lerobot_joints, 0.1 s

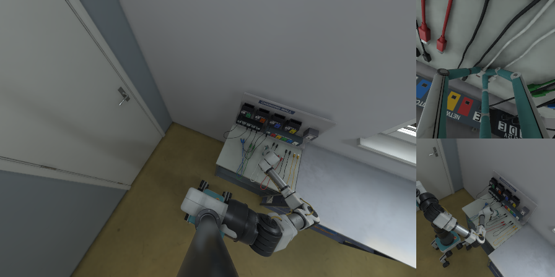R joints 34 48 -69 98 17 -55 -22, 639 -276 772, 57 -3 -82, 6 100 0, 4, tips 0 -18 198, 3 2 199, -4 1 199. Torso joints 440. Base. Camera 36 16 1943, 38 18 -91, 41 -91 -1
{"j1.pos": 33.8, "j2.pos": 48.2, "j3.pos": -68.6, "j4.pos": 98.1, "j5.pos": 16.9, "j6.pos": -54.9, "j7.pos": -22.4, "grip.pos": 3, "thumb_x.pos": 0.0, "thumb_y.pos": -18.4, "thumb_z.pos": 197.7, "index_x.pos": 2.6, "index_y.pos": 1.6, "index_z.pos": 198.8, "middle_x.pos": -4.3, "middle_y.pos": 1.4, "middle_z.pos": 199.5, "t1.pos": 439.6, "forward.pos": 0.0, "left.pos": 0.0, "turn_left.pos": 0.0}

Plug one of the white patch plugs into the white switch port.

{"j1.pos": 33.8, "j2.pos": 48.2, "j3.pos": -68.6, "j4.pos": 98.1, "j5.pos": 16.9, "j6.pos": -54.9, "j7.pos": -22.3, "grip.pos": 32, "thumb_x.pos": 0.0, "thumb_y.pos": 12.6, "thumb_z.pos": 184.7, "index_x.pos": -38.4, "index_y.pos": -22.4, "index_z.pos": 170.8, "middle_x.pos": 38.7, "middle_y.pos": -22.6, "middle_z.pos": 170.5, "t1.pos": 439.6, "forward.pos": 0.1, "left.pos": -0.1, "turn_left.pos": 0.0}
